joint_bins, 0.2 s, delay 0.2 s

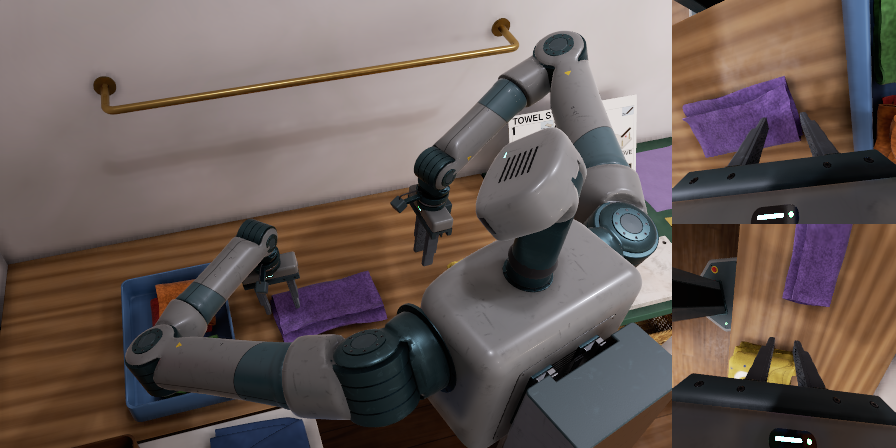R joints 104 35 -120 134 -96 65 19, 424 -148 997, -2 2 -100, 98 -22 -3, 35. L joints 58 38 -76 102 70 -83 38, 560 161 858, -4 -14 -99, 38 92 -14, 60. Torso joints 807. Base. Camera -268 512 2099, 58 -36 -73, -52 -85 0

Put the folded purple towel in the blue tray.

128 128 128 128 128 128 127 69 128 128 128 128 128 128 128 119 128 128 128 128
